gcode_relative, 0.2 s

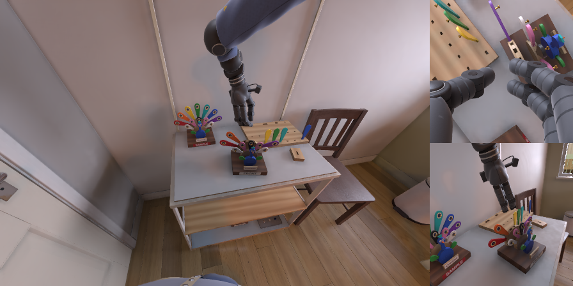R 721 -57 981, 4 -37 -93, -90 39 -19, 16, tips 0 -20 176, 15 18 178, -15 18 178. Base. Camera 140 10 1335, 74 12 -66, 15 -99 0

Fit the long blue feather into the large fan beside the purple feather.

G91 G1 X18.3 Y-42.3 Z-0.4 A3.9 B-5.2 C-15.9 S16.0
